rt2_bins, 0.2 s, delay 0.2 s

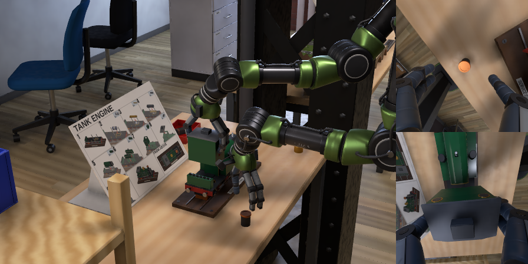R 612 134 1038, 0 0 -100, -100 0 0, 84, tips 0 -51 145, 12 51 147, -12 51 146. L 450 204 940, -12 8 -99, 78 -61 -14, 100, tips 0 59 145, 12 -58 146, -12 -58 146. Base. Camera -82 1416 1756, 44 -79 -42, -88 -48 -2

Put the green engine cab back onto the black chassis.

0 128 128 128 128 128 128 115 128 128 128 128 128 128 128 128 128 128 128 128 129 127 128 54 128 128 128 128 128 128 128 128 128 128 128 128
